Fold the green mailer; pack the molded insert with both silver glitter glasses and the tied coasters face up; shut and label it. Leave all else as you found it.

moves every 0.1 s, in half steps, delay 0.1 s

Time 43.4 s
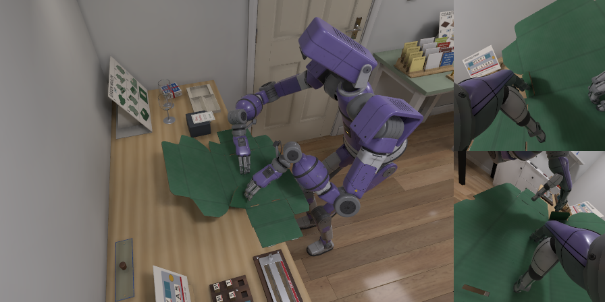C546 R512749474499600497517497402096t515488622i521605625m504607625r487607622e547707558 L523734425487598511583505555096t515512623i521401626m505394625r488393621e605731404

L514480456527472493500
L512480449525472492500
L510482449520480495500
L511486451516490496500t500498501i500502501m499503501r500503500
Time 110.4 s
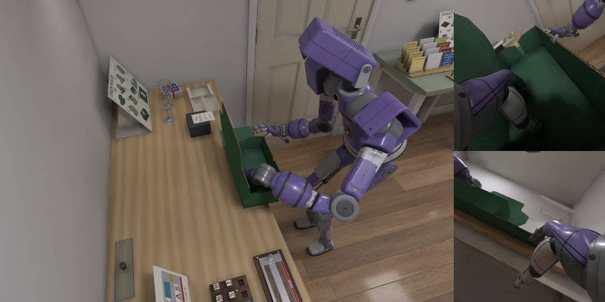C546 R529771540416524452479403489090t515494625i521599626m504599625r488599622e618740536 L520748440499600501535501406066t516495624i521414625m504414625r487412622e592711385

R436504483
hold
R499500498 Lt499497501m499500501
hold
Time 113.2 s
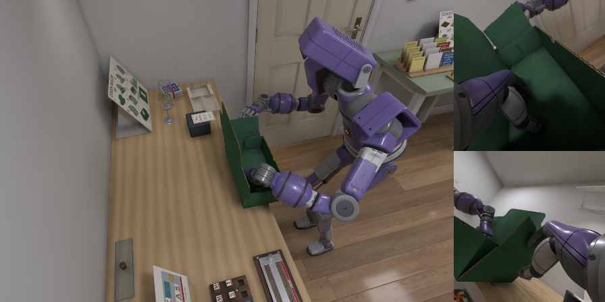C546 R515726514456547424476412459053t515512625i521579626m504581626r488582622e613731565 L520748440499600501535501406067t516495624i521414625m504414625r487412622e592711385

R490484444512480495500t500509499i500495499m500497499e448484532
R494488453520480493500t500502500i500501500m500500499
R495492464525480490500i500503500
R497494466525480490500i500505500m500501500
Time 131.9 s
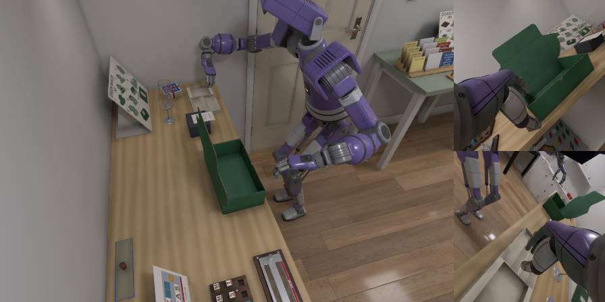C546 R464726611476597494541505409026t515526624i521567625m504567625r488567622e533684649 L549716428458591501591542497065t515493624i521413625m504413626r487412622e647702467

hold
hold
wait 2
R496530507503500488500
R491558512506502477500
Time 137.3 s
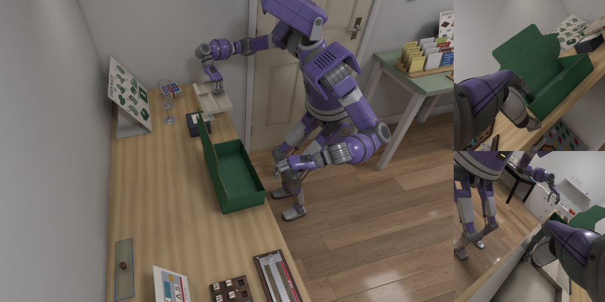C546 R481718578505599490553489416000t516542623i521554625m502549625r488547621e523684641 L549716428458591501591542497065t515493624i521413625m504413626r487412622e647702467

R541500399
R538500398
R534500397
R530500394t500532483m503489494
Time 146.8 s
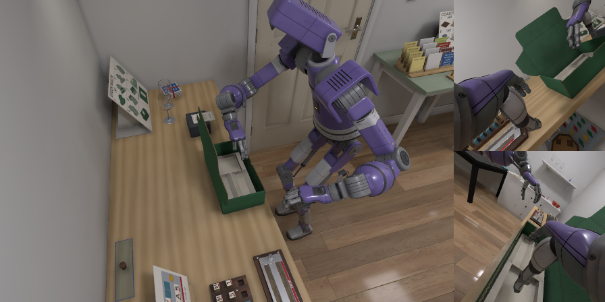C546 R505719467507598484527483405096t515489623i523604625m506604625r490540566e518702560 L553716392458591501591542497065t515493624i521413625m504413626r487412622e651702431

R466494557480534489500
R468494556482532489500
R468494556482532489500
R468496556480532489500
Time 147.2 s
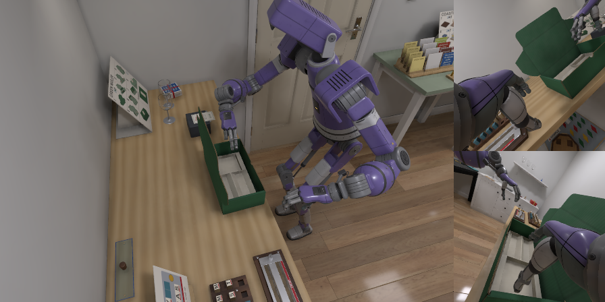C546 R498717479509594468502468405096t515489623i523604625m506604625r490540566e526706575 L553716392458591501591542497065t515493624i521413625m504413626r487412622e651702431

R468496556481532487500
R468496558480532489500
R468494556482532489500
R469494554482532489500
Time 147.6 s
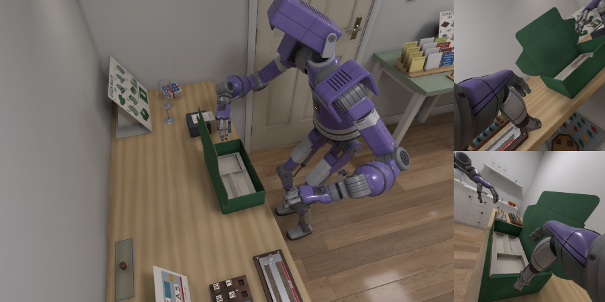C546 R492716489508589455480457412096t515489623i523604625m506604625r490540566e535708587 L553716392458591501591542497065t515493624i521413625m504413626r487412622e651702431

R468494556481534487500
R468496556480534489500
R469496554482532489500
R468496556482532489500
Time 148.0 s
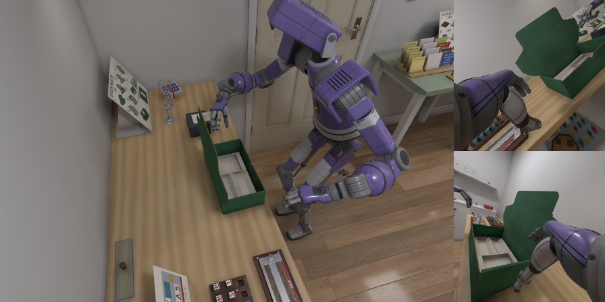C546 R484714501502580440454448428096t515489623i523604625m506604625r490540566e545709595 L553716392458591501591542497065t515493624i521413625m504413626r487412622e651702431

R468496556480534489500
R471496554480534489500
R471496552482532489500
R469494554482532489500
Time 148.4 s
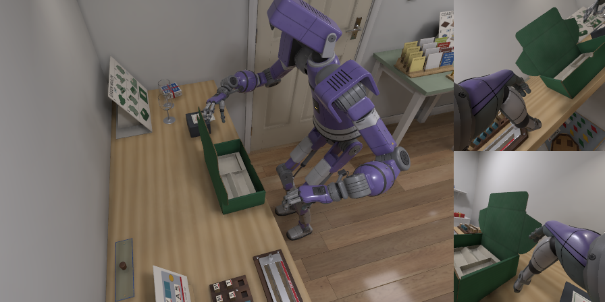C546 R477713513493571430434444450096t515489623i523604625m506604625r490540566e555710600 L553716392458591501591542497065t515493624i521413625m504413626r487412622e651702431

R469494554482532489500
R471496554480534489500
R471496552480534489500
R471494552482532489500
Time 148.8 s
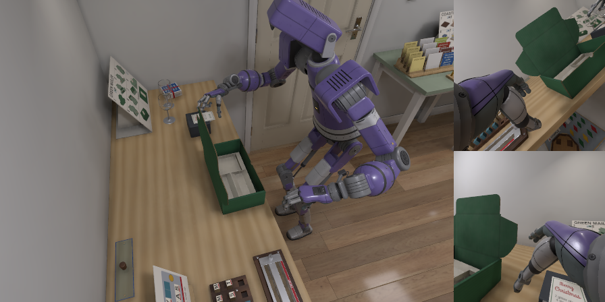C546 R471711524481562424421445475096t515489623i523604625m506604625r490540566e562712601 L553716392458591501591542497065t515493624i521413625m504413626r487412622e651702431

R470494552482532489500
R470496552482532489500
R471496552482532489500
R471494552482534489500
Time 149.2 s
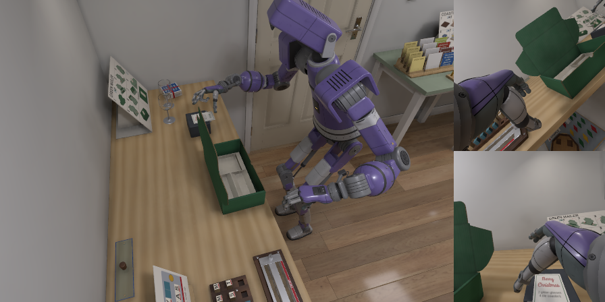C546 R464710535468554422413450502096t515489623i523604625m506604625r490540566e568715597 L553716392458591501591542497065t515493624i521413625m504413626r487412622e651702431

R470494552480534489500
R470494552480534489500
R470494550483532487500
R470494550483534487500
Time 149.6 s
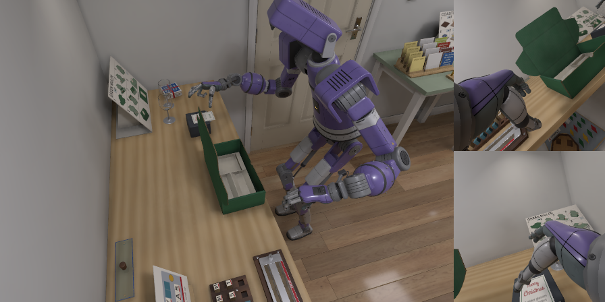C546 R458708545455547424413458526096t515489623i523604625m506604625r490540566e570721587 L553716392458591501591542497065t515493624i521413625m504413626r487412622e651702431

R470494550482534489500
R470494550482534489500e482512450
R470494550482534489500e479504472
R470492552482534489500e476502481
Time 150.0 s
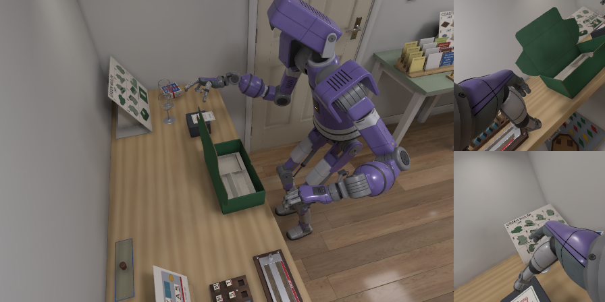C546 R450707557440541431420473554096t515489623i523604625m506604625r490540566e567725575 L553716392458591501591542497065t515493624i521413625m504413626r487412622e651702431

R470494550480532489500e471500484
R470492550480532489500e468498487
R469494547482532489500e466494489
R465504538484530490500e464494488
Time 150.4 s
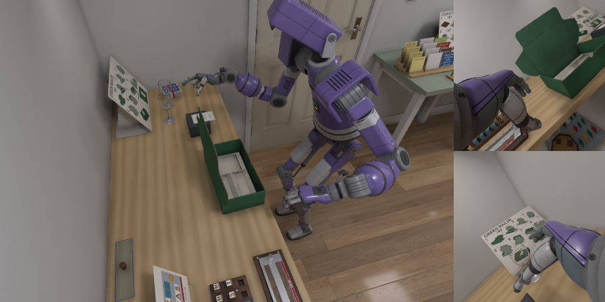C546 R444705569428537441434488574096t515489623i523604625m506604625r490540566e562724572 L553716392458591501591542497065t515493624i521413625m504413626r487412622e651702431

R460520525488524491500e466494489
R454546502491516494500e472494490
R452560485497508497500e478494496
R469544485e487496501
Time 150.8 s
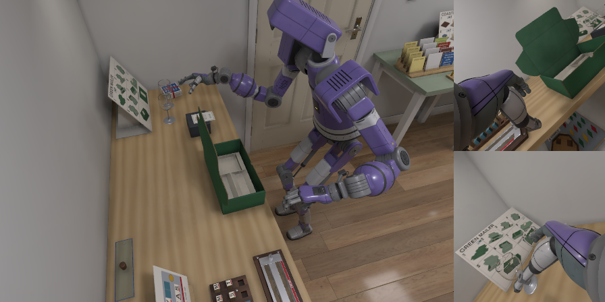C546 R435709574421537451447500585096t515489623i523604625m506604625r490540566e554723570 L553716392458591501591542497065t515493624i521413625m504413626r487412622e651702431

R489518493e496498501
hold
hold
R500500500
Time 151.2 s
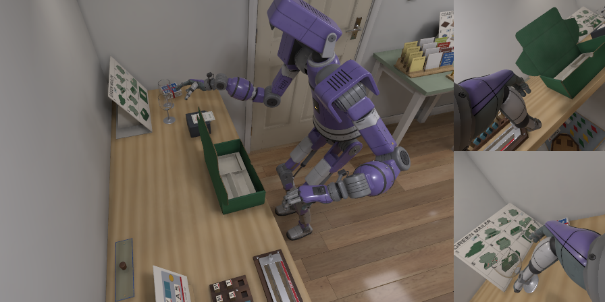C546 R431715572421537452448500585096t515489623i523604625m506604625r490540566e553722570 L553716392458591501591542497065t515493624i521413625m504413626r487412622e651702431

hold
R496500499t500502501i500499500
R478506488m500498500
R461512477i500499500
R452514471e460490479
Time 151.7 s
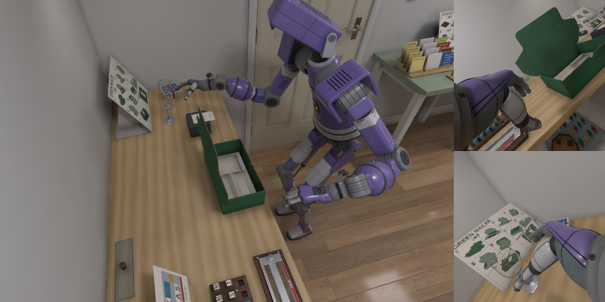C546 R430715572421537452448500585096t515491624i523603625m506604625r490540566e551722569 L553716392458591501591542497065t515493624i521413625m504413626r487412622e651702431

R451516468e459486491
R453514473e461484490
R459512476t500503500i500497500m500497500e465484482
R466510479t500506501i500496501e470488480
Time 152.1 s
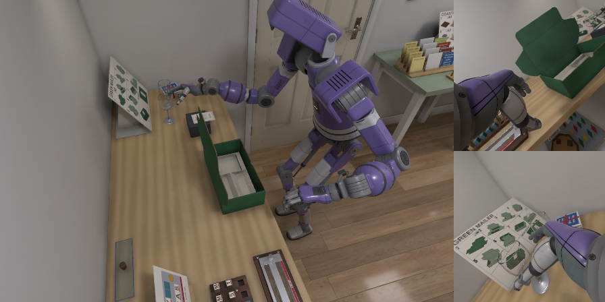C546 R419719566421537452448500585096t515491624i523602625m506602625r490540566e543719566 L553716392458591501591542497065t515493624i521413625m504413626r487412622e651702431

R472510480t500502500i500498500e476488489
R474508483e477488500
R476508487e480488499
R486506492e487494494
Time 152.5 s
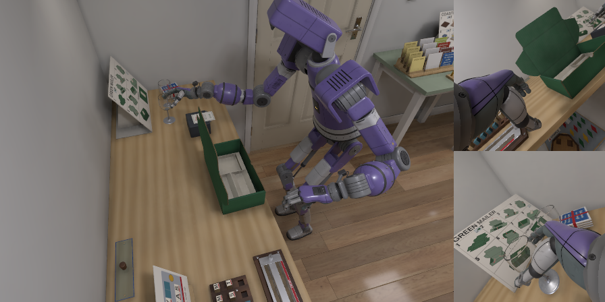C546 R412721561421537452448500585089t515495625i523599625m506600625r490540566e537716564 L553716392458591501591542497065t515493624i521413625m504413626r487412622e651702431

Re495496497
hold
Rt500503500i500497500m500497500
Rt500508500i500491500m500491500
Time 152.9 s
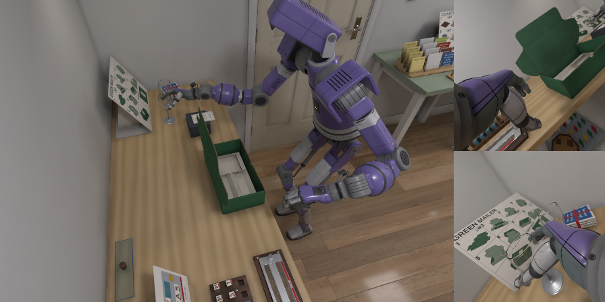C546 R410721560421537452448500585090t515495624i523599625m506600625r490540566e535715564 L553716392458591501591542497065t515493624i521413625m504413626r487412622e651702431

Rt500512500i500488500m500488500
Rt500511500i500488500m500488500
Rt499500500i501500500m501500500
Rt500505501i500499501m501500500r500500499
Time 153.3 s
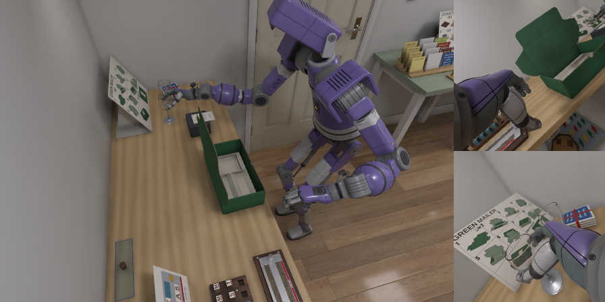C546 R410721560421537452448500585070t515504625i523589625m506589625r490540566e536715564 L553716392458591501591542497065t515493624i521413625m504413626r487412622e651702431

Rt501517500i499494500m500495499r500500497
Rt501526498i499488500m499489499
Rt501523498i499487500m499489499r500500497
Rt501524497i499484499m500486498r500500497
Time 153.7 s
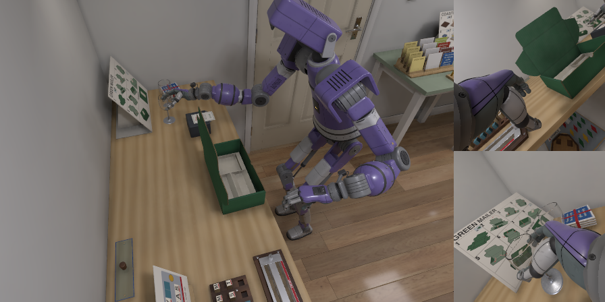C546 R410721560421537452448500585066t515507625i523589626m506589625r490540564e536715564 L553716392458591501591542497065t515493624i521413625m504413626r487412622e651702431

Rt501524497
Rr500500497
Rt501526497i499486500
R500498500m500488499r500501497
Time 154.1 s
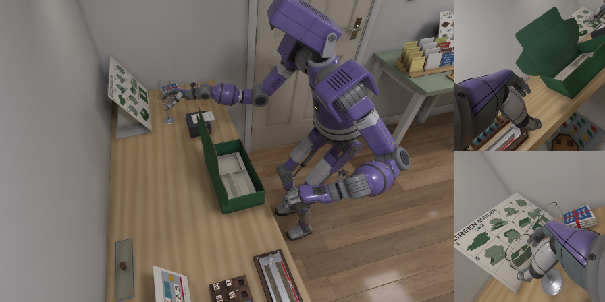C546 R410721560421537452448500585066t515507625i524587625m506587625r490540560e536715564 L553716392458591501591542497065t515493624i521413625m504413626r487412622e651702431

R500484500
R502466501
R503446503504500501500i499486499r500501499
R505434503508500502500
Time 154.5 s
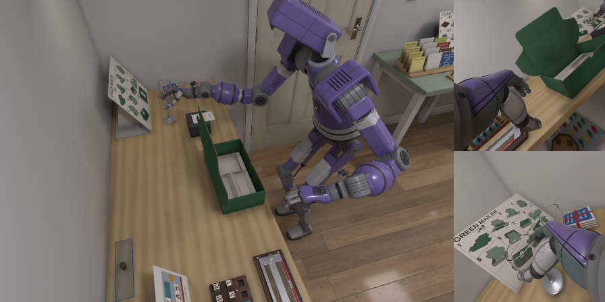C546 R411718560421537452448500585066t514507625i524588626m506587625r490541557e535715564 L553716392458591501591542497065t515493624i521413625m504413626r487412622e651702431

R507422504509500505500
R511414505511500505500t503526497r500501499e489490520
R512412507512500503500e486488523
R511416507512500503500e482486520
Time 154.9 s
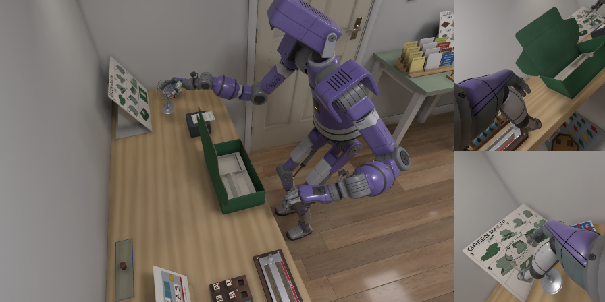C546 R412703561420539454448493585066t514507625i524587625m506587625r490542557e534714566 L553716392458591501591542497065t515493624i521413625m504413626r487412622e651702431

R508446502
R502480501
hold
hold
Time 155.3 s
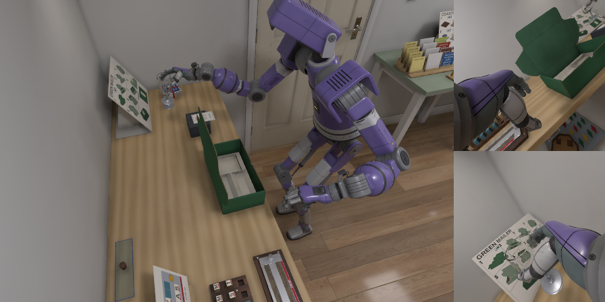C546 R414691562419540456448488585066t515507625i524587625m507587625r490543556e531712569 L553716392458591501591542497065t515493624i521413625m504413626r487412622e651702431

hold
B499502500
B498507500
B496512500
R503498497502500501500 B494518500
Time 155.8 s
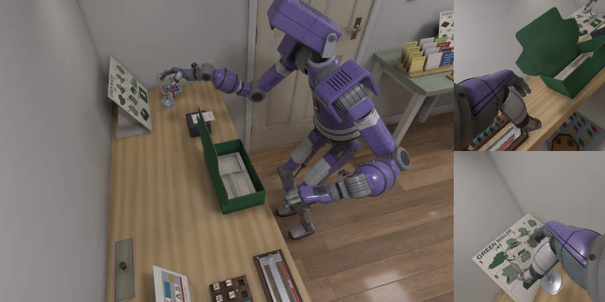C546 R414692562419540456448489585066t515507625i524587625m507587625r490543556e532712568 L553716391458591501591542497065t515493624i521413625m504413626r487412622e652702430

B493522500
B492526500
B491530500
B490533499
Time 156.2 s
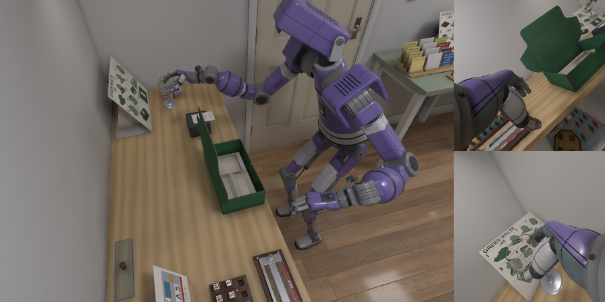C546 R419692554419540457448488585066t515507625i524587625m507587625r490543556e537712560 L559716383458591501591542497065t515493624i521413625m504413626r487412622e657702422

B489536499
B488537500
B487538500
B488538500
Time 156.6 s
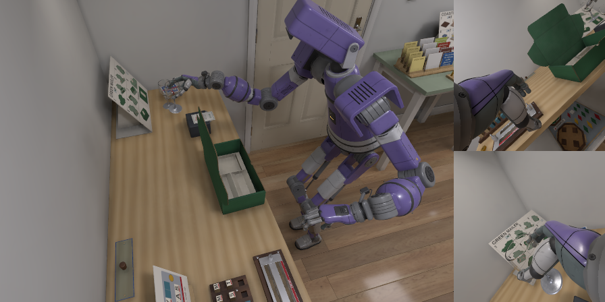C546 R428691541419540457448488585066t515507625i524587625m507587625r490543556e546712548 L567716370458591501591542497065t515493624i521413625m504413626r487412622e665702409

B488537500
B489536500
B489535499
B490532499
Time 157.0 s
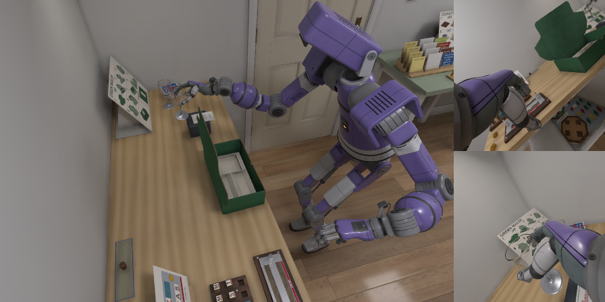C546 R437692527419540457449488585066t515507625i524587625m507587625r490543556e555712534 L576716357458591501591542497065t515493624i521413625m504413626r487412622e675702395

B491528500
B493523500
B494519500
B495515500
